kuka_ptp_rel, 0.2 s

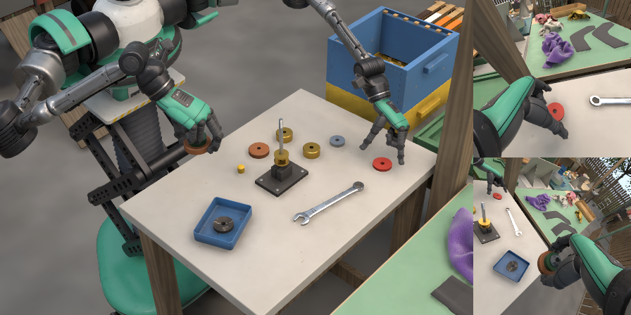R joints 91 57 -57 108 -99 84 -157, 517 -188 1116, -1 0 -100, 90 43 0, 50, tips 15 13 125, 24 78 125, 6 78 126, -10 43 56, -22 42 51. L joints 96 55 -110 74 99 -26 35, 660 297 865, 8 -43 -90, -98 -18 0, 66, tips 15 11 123, 15 -97 126, 7 -44 74, -10 -40 66, -21 -39 59. Torso joints 242. Base. Camera 1348 -825 1941, -57 51 -64, 70 71 -6

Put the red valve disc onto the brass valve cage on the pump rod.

R: GRIP(35.1)
L: PTP_REL {A1 -1.18, A2 -0.40, A3 0.22, A4 -0.67, A5 0.13, A6 0.84, A7 -0.45}
L: GRIP(50.2)
L: SET_thumb({thumb_x 0.0, thumb_y -7.4, thumb_z 0.7})
L: SET_index({index_x 0.0, index_y 3.2, index_z 0.2})
